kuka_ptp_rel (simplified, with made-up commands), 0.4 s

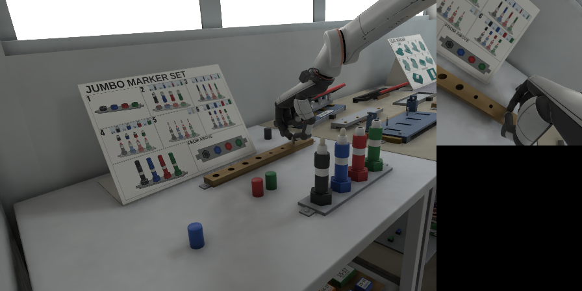R joints 3 22 94 7 34 -33, 742 17 877, 0 0 -100, 98 18 0, 0, tips 24 53 154, 26 77 157, 9 62 93, -14 58 83, -30 58 75. Torso joints 376. Base. Camera 60 553 1167, 87 -37 -32, -42 -90 -10

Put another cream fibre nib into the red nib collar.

PTP_REL {A1 -0.06, A2 -4.44, A3 -0.08, A4 -3.27, A5 5.08, A6 0.88}
GRIP(0.4)
SET_middle({middle_x 0.1, middle_y 2.4, middle_z -2.2})
SET_ring({ring_x -0.9, ring_y 1.8, ring_z -1.7})
SET_little({little_x -0.8, little_y 1.6, little_z -3.0})
